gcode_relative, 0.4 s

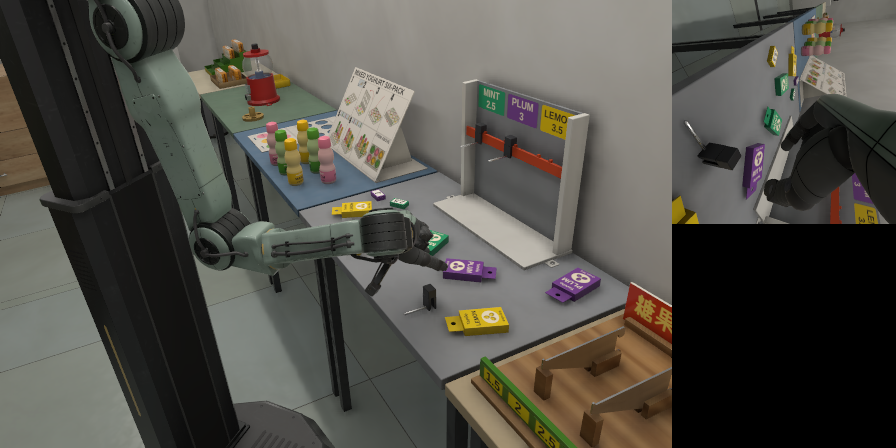R 491 225 110, 48 57 -66, -77 64 0, 29, tips 19 22 148, 20 90 150, 8 52 90, -13 48 79. Base. Camera 807 -652 715, -45 75 -48, 88 47 -10

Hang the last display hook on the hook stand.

G91 G1 X-6.0 Y-31.2 Z-14.8 A0.0 B-0.2 C-0.6 S29.6
